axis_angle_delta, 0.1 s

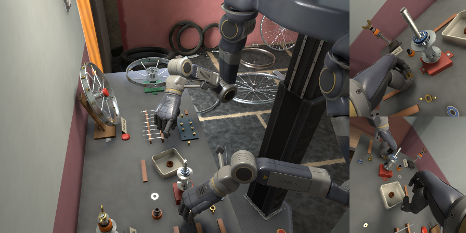R 413 -116 956, 13 11 -99, 76 63 17, 19, tips 16 23 106, 17 71 107, 6 43 74, -10 40 66, -21 39 59. L 473 133 864, 3 -1 -100, -94 35 -3, 16, tips 15 -31 124, 21 -63 125, 4 -62 125, -12 -58 122, -28 -60 109. Base. Camera 749 489 1617, -39 -66 -64, -86 51 0

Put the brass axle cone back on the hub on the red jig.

right position: 0.0 0.0 0.0; thumb: 0.0 0.1 0.0; index: 0.0 0.1 0.0; middle: 0.0 0.0 0.0; ring: 0.0 0.0 0.0; little: 0.0 0.0 0.0
left position: 0.0 -0.1 0.9; gripper: 0.1; thumb: 0.1 -0.5 -0.1; index: -0.1 0.5 -0.1; middle: 0.0 0.1 0.0; ring: 0.0 0.0 0.0; little: 0.0 0.0 0.0
base: 0.0 0.0 0.0
